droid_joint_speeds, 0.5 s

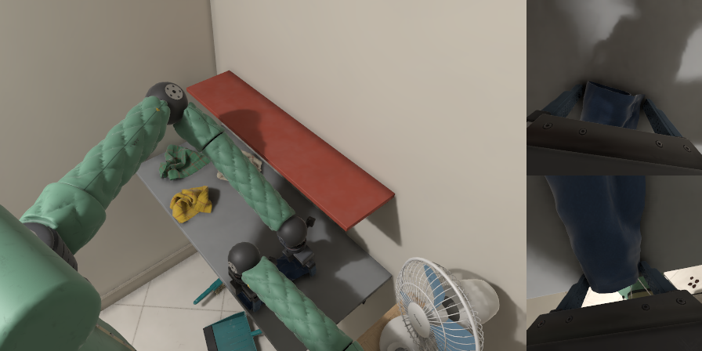R joints 59 12 -92 110 -122 93 94, 504 183 15, 0 0 -100, 6 -100 0, 88. L joints 92 41 -126 111 61 -56 -94, 716 189 16, 24 2 -97, 6 -100 0, 108. Torso joints 752. Base. Camera 208 -330 1164, 39 57 -72, 82 -57 0

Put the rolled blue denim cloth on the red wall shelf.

[0.00, 0.00, 0.00, 0.01, -0.01, -0.01, 0.00, 0.29, 0.00, -0.01, 0.00, 0.00, -0.01, -0.01, 0.01, 0.13, 0.000, 0.000, 0.000, 0.000]
